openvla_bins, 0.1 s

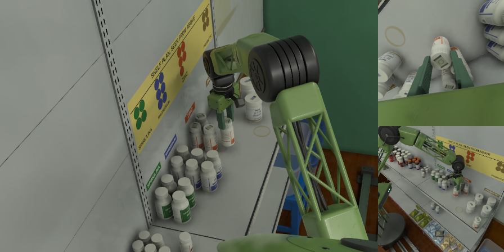R 124 -6 1681, 12 78 61, -62 54 -57, 38. Base. Camera 1145, -11 -78 -61

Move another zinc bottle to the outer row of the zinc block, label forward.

126 130 126 131 145 141 74 128 128 128
